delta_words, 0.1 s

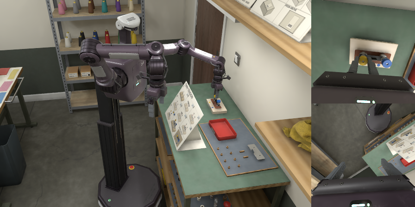R -2 741 1098, 0 100 0, 39 0 92, 110. L 451 1152 1865, 0 100 0, 16 0 -99, 26. Base. Camera 1238, -1 55 84, 100 1 0

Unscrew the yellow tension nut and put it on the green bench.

R right 0 tipaway 0 L right 0 ccw 29 close 12 B500500500
